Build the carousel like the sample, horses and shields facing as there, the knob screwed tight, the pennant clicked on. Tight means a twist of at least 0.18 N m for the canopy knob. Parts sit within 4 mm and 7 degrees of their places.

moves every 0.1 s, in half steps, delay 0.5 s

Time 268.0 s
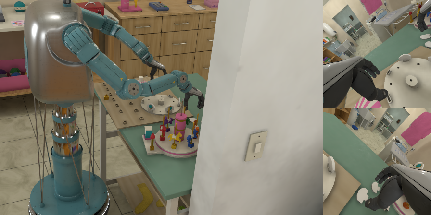C530 R559754691502600501592498538060t515510625i521584625m504584625e477702638 L512742744506599492413501451048t515485624i522422625m504422625e436680787

hold
R500512500
R500526500
R500536500
R500540498
R500536498
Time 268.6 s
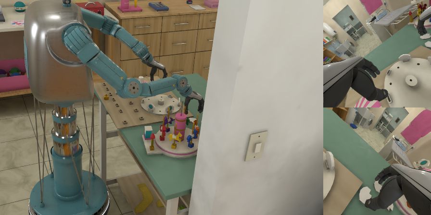C530 R559756691503600501593497538060t515510625i521584625m504584625e477702639 L512742744506599492413501451048t515485624i522422625m504422625e437680786

R500530500
R500516500
hold
hold
R500500500
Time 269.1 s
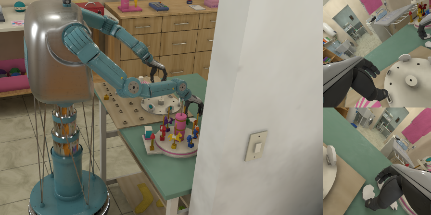C530 R559763691503600501593497538060t515510625i521584625m504584625e477703641 L512742744506599492413501451048t515485624i522422625m504422625e437680786

R500504500500500498500
R498506500
R498508500
R500508500
R500510500
R500500500
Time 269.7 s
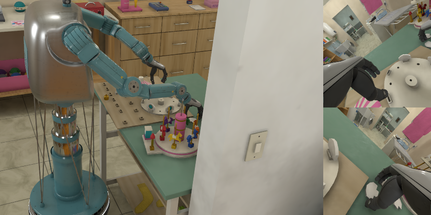C530 R559767691503600501593497538060t515510625i521584625m504584625e477702642 L512742744506599492413501451048t515485624i522422625m504422625e437680786

hold
Rt501500499
hold
hold
hold
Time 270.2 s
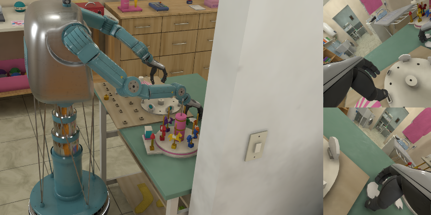C530 R559768691504600501593496538061t514509625i521584625m504584625e477702643 L512742744506599492413501451048t515485624i522422625m504422625e436680786

Rt500502500i500499500m500499500
Rt500506501i500495500m500495500
hold
Rt500505500i500495500m500495500
Rt500504500i500495500m500495500
Rt500504500i500495500m500495500
Rt500504500i500495500m500495500
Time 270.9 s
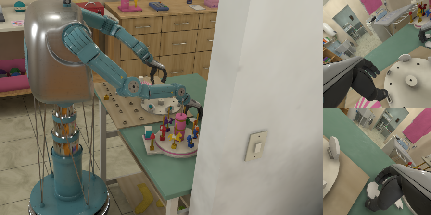C530 R559768691504600501593496538060t515509624i521584625m504584625e476703643 L512742744506599492413501451048t515485624i522422625m504422625e437680786

R500502500t500499500i500499500m500500499
Rt500503500i500499500m500499500
R500504500t500507499i500498500m500499499
R500504500m500498500
Rt500507499i500496500m500497500
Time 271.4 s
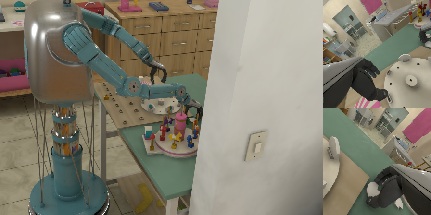C530 R559768691504600501593496538044t515516625i521576625m504576626e476703643 L512742744506599492413501451048t515485624i522422625m504422625e437680786

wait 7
Rt500507499i500496499m500496499
hold
R498504498
hold
Rt501505500i500497500
hold
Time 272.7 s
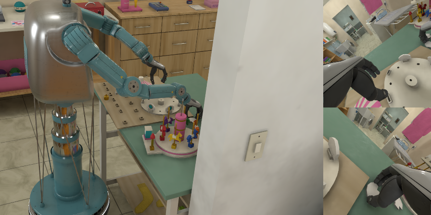C530 R559768691504600501593496538039t515519624i521572625m504574625e477702643 L512742744506599492413501451048t515485624i522422625m504422625e436680786

hold
R500506498
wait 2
R500502500t500505499
R500502498t500501500i500500499m500500499
Rt500493500i500507500m500506500
Rt500489500i500510500m500509500
Rt500487500i500510500
Rt500489500
Rt500496500i500502500
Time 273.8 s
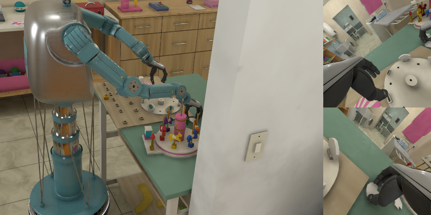C530 R559767691504600501593496538035t515523624i521571625m504573625e477702643 L512742744506599492413501451048t515485624i522422625m504422625e437680786

Rt500500501
Rt500502500
hold
hold
R498500500
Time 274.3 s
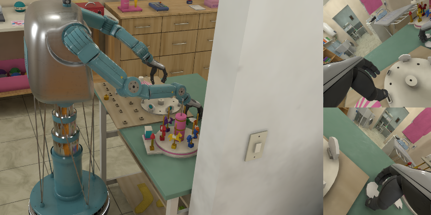C530 R559768691504600501593496538057t515510624i521582625m504582625e476703643 L512742744506599492413501451048t515485624i522422625m504422625e437680786

R498502500
R500504500
R500506502502502500500
R500508502
R498512500500500500500
R500500500
Rt501501501
hold
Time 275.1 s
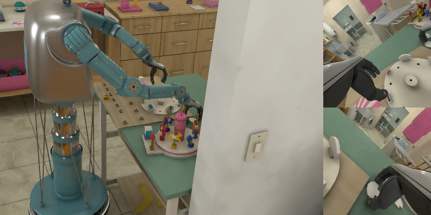C530 R559768691504600501593496537056t515511624i521582625m504582625e476703643 L512742744506599492413501451048t515485624i522422625m504422625e437680786

hold
hold
Rt500499500
hold
R498502498498500502500
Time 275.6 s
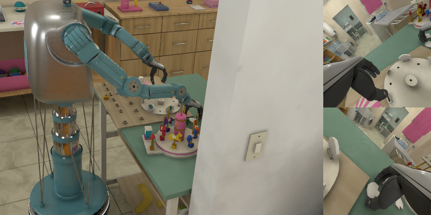C530 R559768691504600501593496537056t515511625i521582625m504582625e476703643 L512742744506599492413501451048t515485624i522422625m504422625e437680786

R500504500497500505500t500499499
R500504500497500505500
R500504500499500504500
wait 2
Rt500503500i500497500m500498500
Rt500506500i500495500m500495500
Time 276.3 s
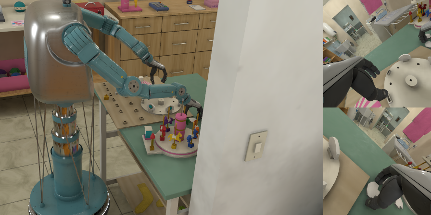C530 R559768691502600500593498537056t515511624i521582625m504582625e477701644 L512742744506599492413501451048t515485624i522422625m504422625e436680786

hold
Rt500505500i500495500m500495500
Rt500504500i500495500m500495500
Rt500499500
R500502500t500502500i500499500m500501500
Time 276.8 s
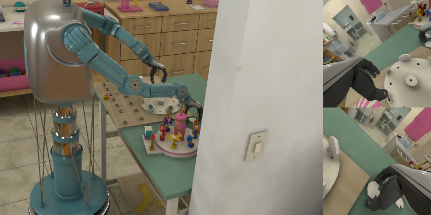C530 R559769691500600500593500537053t515513624i521581625m504581625e478701644 L512742744506599492413501451048t515485624i522422625m504422625e437680786

Rt500507500i500497500m500500499
Ri500498500
Rt500508500i500497500m500498500
Ri500496499m500497500
hold
hold
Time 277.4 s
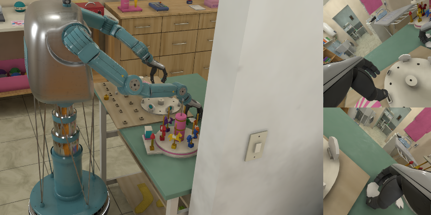C530 R559768691500600500593500537047t515515624i521577625m504577625e478701644 L512742744506599492413501451048t515485624i522422625m504422625e437680786

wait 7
R500496500
R500488500
R500482500t501507499i500496500m500497500
R502480500t500505499i500496500m500497500
R502478500t500505499i500495500m500496500
R500480500t500499501i500500501m500499501
R500488500t500501501i500497501m500496501
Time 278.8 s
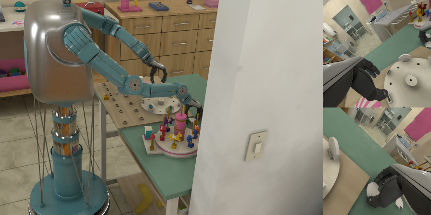C530 R559767691500600500593500537039t515520624i521574625m504575625e478701644 L512742744506599492413501451048t515485624i522422625m504422625e437680786

R500496500t500502501i500497501m500496501
Rt500504500i500495500m500494500
R500500500t500505500i500494500m500494500
Rt500505500i500494500m500494500
Ri500494500m500494500
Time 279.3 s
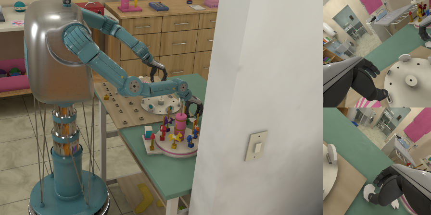C530 R559763691500600500593500537031t515525624i521571625m504571625e477702642 L512742744506599492413501451048t515485624i522422625m504422625e437680786

Rt500504500i500494500m500494500
Rt500505500i500493500m500494500
Ri500494500m500494500
Rt499505500i500493500m500494500
Rt500505500i500494500m500494499
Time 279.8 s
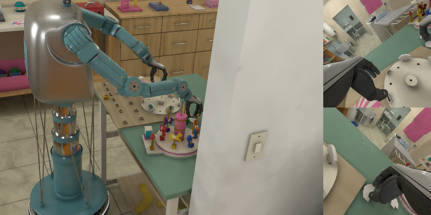C530 R559763691500600500593500537016t516531625i521562626m504562626e477702642 L512742744506599492413501451048t515485624i522422625m504422625e437680786

Rt499500501i500501501m500494498
Rt499485503i499519503m501489488
Rt499467502i497539502m502486469
Rt501463500i498547498m501492460
Rt501467497i495535495m501501463
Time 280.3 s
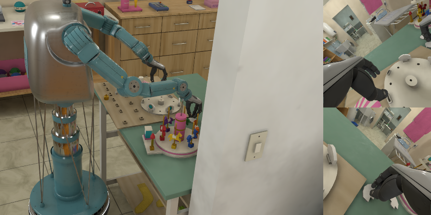C530 R559763691500600500593500537001t515537625i521553626m504553626e477702642 L512742744506599492413501451048t515485624i522422625m504422625e437680786

Rt501477496i496520495
Rm500504491
Rt500493498m500502497
hold
Rt500505501i500496501
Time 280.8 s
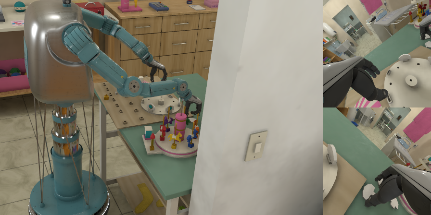C530 R559763691500600500593500537052t515501626i519597627m506539584e477702642 L512742744506599492413501451048t515485624i522422625m504422625e437680786

Rt500511501i500491501
Rt500511501i500487501
Rt500511499
Rt500510494i500490492
Rt500511490i500491490
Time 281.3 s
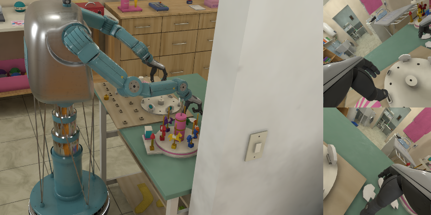C530 R559763691500600500593500537071t515488623i516605624m506543575e477702642 L512742744506599492413501451048t515485624i522422625m504422625e437680786

Rt501519497i501484499m500500498
Rt499498501i499501497m501500500
Rt499498498i499501496
Rt500504497i500497499m501500500
Rt500496498i500504500m499500500
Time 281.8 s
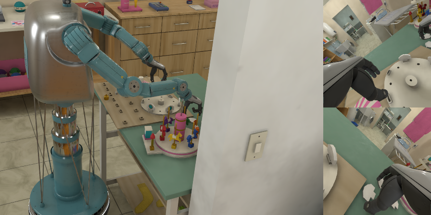C530 R559763691500600500593500537041t516508620i516584620m506543575e477702642 L512742744506599492413501451048t515485624i522422625m504422625e437680786

Rt500500496i500501499m499500500
Rt501511498i501488495m500500498
Rt500497500i500502499m500500499
Rt500499500i500501500m500500501
Rt500506497i501495498m500500499
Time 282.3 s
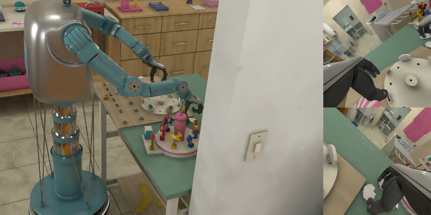C530 R559763691500600500593500537032t515515618i515580619m507543574e477702642 L512742744506599492413501451048t515485624i522422625m504422625e437680786

Rt500498497i500503499m500500501
Rt500505499i500496499m500500499
Rt500493499i499508500m500500501
Ri499505499m500500501
hold
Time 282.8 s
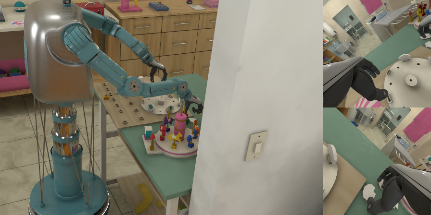C530 R559763691500600500593500537034t516513616i515580616m506543574e477702642 L512742744506599492413501451048t515485624i522422625m504422625e437680786

hold
R500510498500502500500
R500522498500504500500
R500528498502504498500
R501524496502504498500
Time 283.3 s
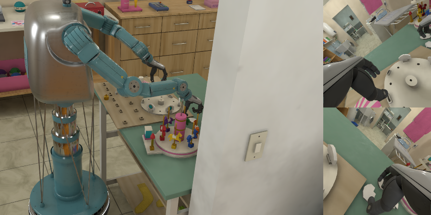C530 R559763691500600500593500537036t516512613i515582614m506543574e477702642 L512742744506599492413501451048t515485624i522422625m504422625e437680786

R501516496500504500500
hold
hold
hold
R500502500
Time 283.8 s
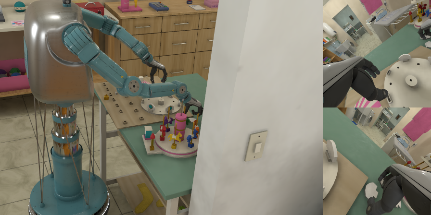C530 R559767690501600500594499535037t516511613i515583614m506543574e477702643 L512742744506599492413501451048t515485624i522422625m504422625e436680786

R500504502
R500506502
R500508502
R500512500
R500512500
R500512498
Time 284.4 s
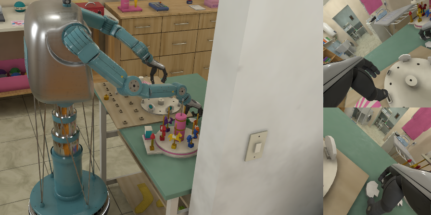C530 R559769690501600500594499534037t516511613i515583614m506543574e477702644 L512742744506599492413501451048t515485624i522422625m504422625e437680786

R500510500
R500500500
hold
R500500498
hold
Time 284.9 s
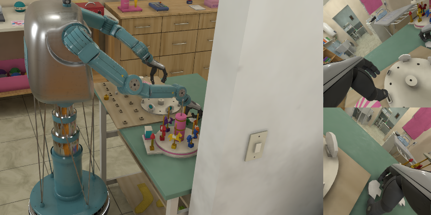C530 R559771690501600500594499534037t516511613i515583614m506543574e477701645 L512742744506599492413501451048t515485624i522422625m504422625e437680786

hold
hold
Rt500503496i501497496
R500502500t500505493i501495493
Ri501495494
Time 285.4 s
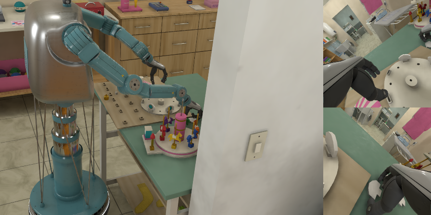C530 R559771690501600500594499534037t515511613i515583614m506543574e477701646 L512742744506599492413501451048t515485624i522422625m504422625e437680786

R500502500t501504497i501496497
R500502500t501504499i501496499
Rt501505500i501495500
Rt500503500i500498500
Ri500498500m500500499
Rt500503499i500497499m500500497
Ri500495500m500500501
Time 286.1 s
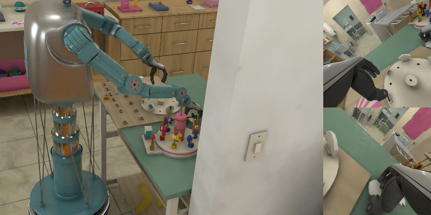C530 R559771690501600500594499534028t516517607i516577608m506543574e477701646 L512742744506599492413501451048t515485624i522422625m504422625e437680786

Rt501502500m500500501
Rt501503501i501496501
Rt501503500i501495500
Rt500503500
Rt500503500i500495500
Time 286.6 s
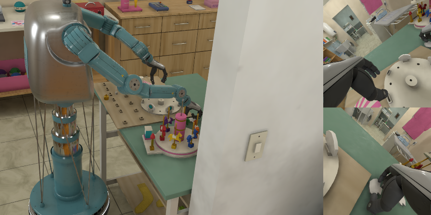C530 R559772690501600500594499534021t516522606i517572607m506543572e477701646 L512742744506599492413501451048t515485624i522422625m504422625e437680786

Rt500503500i500495500
Rt500503500i500495500
Rt501503500i501495500
Ri500498500
R500498500t500494500i499510500
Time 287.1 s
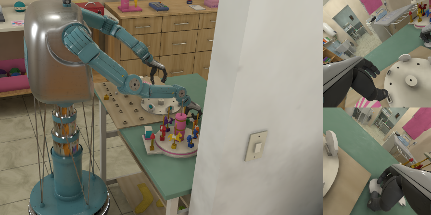C530 R559772690501600500594499534014t517526606i518565608m506543574e477701646 L512742744506599492413501451048t515485624i522422625m504422625e437680786

R500494502500500498500t499488501i498517500
R502492502t497485503i497519503
R502492500t498488503
R502494500
R500498500
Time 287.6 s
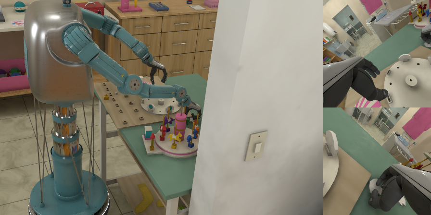C530 R559772690501600500594499534006t518530607i518559608m506543574e477701646 L512742744506599492413501451048t515485624i522422625m504422625e437680786

Ri500501500
hold
hold
hold
hold
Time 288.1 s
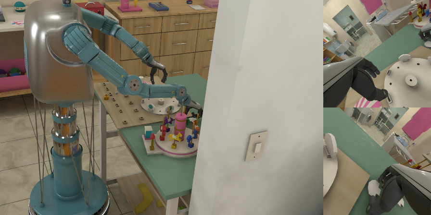C530 R560770690502600500594498534033t516513610i515580611m506543574e477701645 L512742744506599492413501451048t515485624i522422625m504422625e437680786

hold
R500502500
R502506502
R502508502
R500510500
R498512500
R500510500
R500500500
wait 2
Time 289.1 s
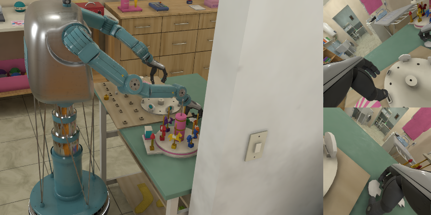C530 R560771691502600500594498534034t516513610i515580611m506543574e478701646 L512742744506599492413501451048t515485624i522422625m504422625e436680786

hold
hold
hold
hold
R500502500
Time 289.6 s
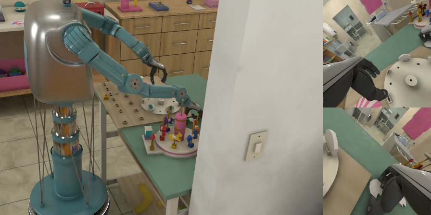C530 R560772691502600500594498534034t515513610i515580611m506543574e478701647 L512742744506599492413501451048t515485624i522422625m504422625e437680786

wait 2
R500504500t501503498i501497497
R500506500t501505497i501495497
hold
Rt500503499i500499500
Rt499501501i500499500
Rt499502500i500497499m500500497
R500502500
Rt500503500m500500497
Rt501505499i501495499m500500497
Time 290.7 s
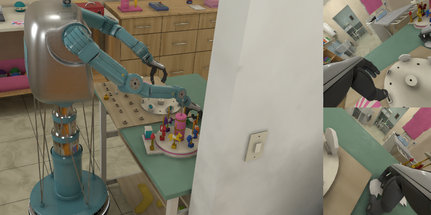C530 R560773690502600500594498534029t516516607i516577608m506543574e478700647 L512742744506599492413501451048t515485624i522422625m504422625e437680786

Rm500500497
Rm500500497
Rm500500497
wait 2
R500498500
R500496500
